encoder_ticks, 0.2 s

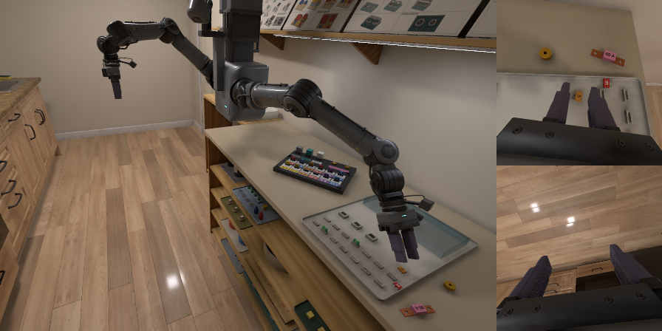R joints 136 5 -132 70 -75 54 145, 566 -113 279, 0 0 -100, 0 100 0, 94. L joints 1 106 -131 58 40 -1 15, -105 977 54, 7 65 -76, 99 -11 1, 31. Torso joints 600. Base. Camera 510 1234 572, -38 -79 -47, -91 41 5
3593,2108,545,2847,1197,2668,3695,94,2055,3251,563,2713,2501,2038,2218,31,600,0,0,2048

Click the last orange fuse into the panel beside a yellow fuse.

3593,2108,546,2847,1197,2667,3695,94,2073,3223,534,2690,2508,2004,2219,31,600,0,0,2048
